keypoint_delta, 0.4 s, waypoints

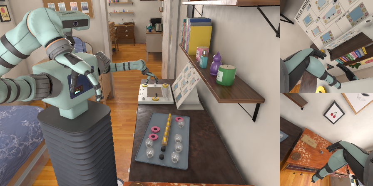R -154 219 463, 0 100 0, 88 0 -48, 81, tips 13 -10 103, 18 89 104, 3 90 105. L 87 624 1490, 0 100 0, -95 0 -32, 81, tips 12 9 104, 18 -88 104, 3 -88 105. Base. Camera 713, -1 43 90, 100 2 0

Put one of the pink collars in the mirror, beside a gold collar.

R500500500501500500501500500 L568501372501501500502500498t500501500i500500501m500500500 B500500500
